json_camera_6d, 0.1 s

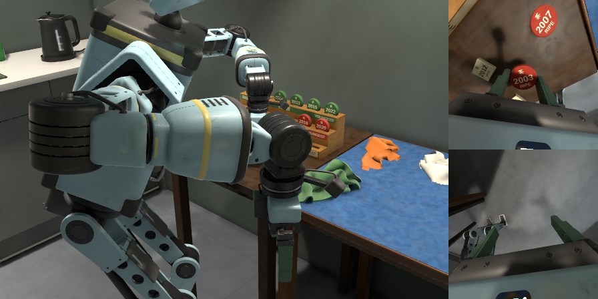R 96 173 775, 4 91 42, 0 42 -91, 110. L 111 -14 1484, 3 91 42, -7 42 -90, 53. Base. Camera 1442, -4 -91 -42
{"right": {"position": [0.096, 0.173, 0.775], "rotation": [0.999, -0.033, -0.021, -0.005, 0.418, -0.908], "gripper": 0.110}, "left": {"position": [0.111, -0.014, 1.484], "rotation": [0.997, -0.002, -0.074, -0.066, 0.422, -0.904], "gripper": 0.053}, "base": [0.000, 0.000, 0.000]}

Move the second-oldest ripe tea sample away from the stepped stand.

{"right": {"position": [0.096, 0.173, 0.775], "rotation": [0.999, -0.034, -0.021, -0.005, 0.418, -0.908], "gripper": 0.110}, "left": {"position": [0.109, 0.014, 1.494], "rotation": [0.996, 0.001, -0.091, -0.083, 0.426, -0.901], "gripper": 0.042}, "base": [0.000, 0.000, 0.000]}
